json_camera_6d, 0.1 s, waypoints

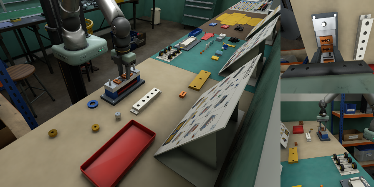R -76 -89 800, 0 78 63, 78 39 -49, 35. Camera 516, 0 -78 -63
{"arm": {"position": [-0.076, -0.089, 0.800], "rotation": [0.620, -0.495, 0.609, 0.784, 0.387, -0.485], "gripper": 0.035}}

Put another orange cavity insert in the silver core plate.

{"arm": {"position": [-0.076, -0.089, 0.800], "rotation": [0.620, -0.495, 0.609, 0.784, 0.387, -0.485], "gripper": 0.046}}
